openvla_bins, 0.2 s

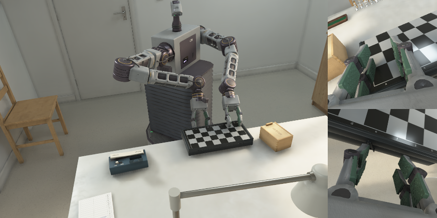R 197 89 1365, 7 98 -16, -99 6 -11, 57. L 355 63 1288, 2 81 -59, -100 6 6, 40. Camera 831, -8 -85 -53

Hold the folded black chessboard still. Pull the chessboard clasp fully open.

124 129 127 128 128 128 128 128 128 128 128 128 128 92
